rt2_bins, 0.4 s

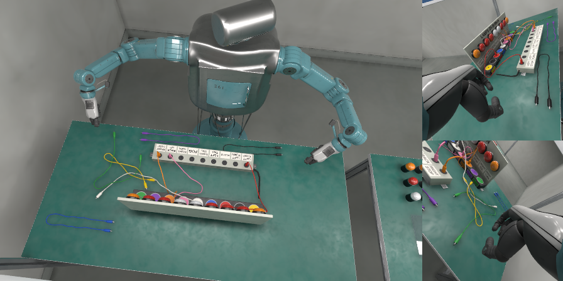R 278 -611 160, 2 -8 -100, 98 21 0, 9, tips 18 30 106, 18 65 108, 7 44 74. L 367 402 189, -17 -20 -96, -77 64 0, 10, tips 18 -29 106, 18 -65 107, 6 -44 74. Base. Camera 841 -40 1293, -42 -1 -91, -10 99 3

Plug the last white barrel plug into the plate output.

0 128 128 128 128 128 128 230 128 128 128 128 128 128 128 128 128 128 128 128 128 128 128 228 128 128 128 128 128 128 128 128 128 119 101 146
